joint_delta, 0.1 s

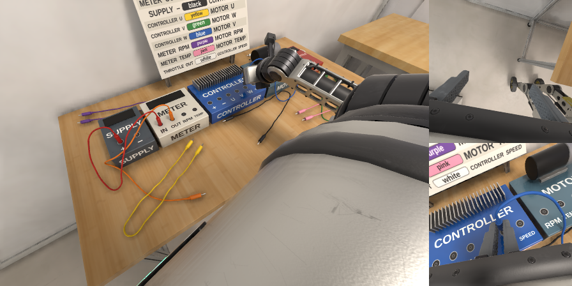R joints -27 54 25 116 29 -56 40, 420 -516 104, 69 -32 -65, -42 -91 0, 11. L joints -25 66 51 127 83 -111 11, 294 429 216, 20 -3 -98, -15 -99 0, 110. Torso joints 477. Base. Head -43 54. Camera 93 -49 480, 43 -39 -81, -68 -73 0

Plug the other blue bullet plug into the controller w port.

R501497495497496504501489 B500500500
